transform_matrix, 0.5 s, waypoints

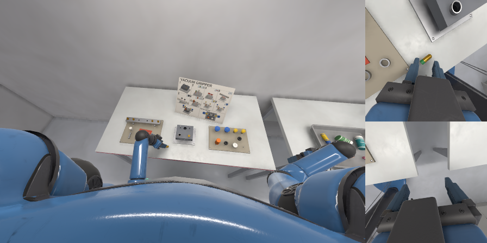R 336 -662 150, 0 0 -100, 0 -100 0, 94. L 391 178 61, 18 -36 -92, -66 -74 15, 36. Base. Head 6 59. Camera 97 7 894, 51 5 -86, 10 -99 0
right matrix: 1.000 0.000 0.000 0.336 0.000 -1.000 0.000 -0.662 0.000 0.000 -1.000 0.150; gripper: 0.094
left matrix: 0.731 -0.657 0.184 0.391 -0.574 -0.738 -0.355 0.178 0.369 0.154 -0.916 0.061; gripper: 0.036
base: 0.000 0.000 0.000
head: 0.103 1.033

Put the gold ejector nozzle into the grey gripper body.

left matrix: 0.259 -0.958 0.122 0.392 -0.731 -0.277 -0.624 0.190 0.631 0.072 -0.772 0.059
